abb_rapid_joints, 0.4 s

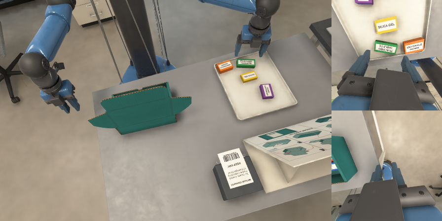R joints 10 -4 107 2 -95 -10, 435 -271 112, 14 1 -99, 1 -100 0, 28. L joints 41 -1 99 0 -98 -59, 343 448 84, 0 0 -100, -31 -95 0, 84. Torso joints 798. Base. Camera 862 73 805, -43 0 -90, 19 98 -10
T_ROB_R: MoveAbsJ [10.0,-4.3,107.3,1.8,-95.0,-10.4], vmax, fine, tool0;
T_ROB_R: g_MoveTo 28.1;
T_ROB_L: MoveAbsJ [41.3,-1.0,99.1,-0.2,-98.1,-59.3], vmax, fine, tool0;
T_ROB_L: g_MoveTo 84.2;
Set_torso [798.4];
Set_base [0.0,0.0,0.0];

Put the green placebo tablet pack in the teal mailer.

T_ROB_R: MoveAbsJ [10.0,-4.2,107.2,1.8,-95.0,-10.4], vmax, fine, tool0;
T_ROB_L: MoveAbsJ [41.0,0.1,90.9,-0.3,-91.0,-58.9], vmax, fine, tool0;
Set_base [0.0,-0.1,0.0];
